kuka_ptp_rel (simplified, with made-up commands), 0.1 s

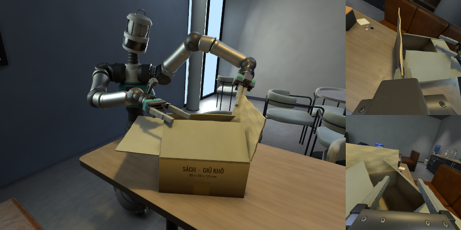R joints 70 -8 -64 65 -149 26 20, 566 293 208, 60 78 -14, 80 -60 10, 80. L joints 142 29 116 76 78 81 92, 417 525 222, 74 -28 -61, -6 -93 35, 4. Torso joints 80. Camera 1171 307 432, -94 -5 -34, -7 100 3

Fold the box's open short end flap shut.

R: PTP_REL {A1 1.62, A2 -0.05, A3 -2.93, A4 -1.71, A5 3.03, A6 0.36, A7 -0.30}
R: GRIP(80.0)
L: GRIP(0.0)
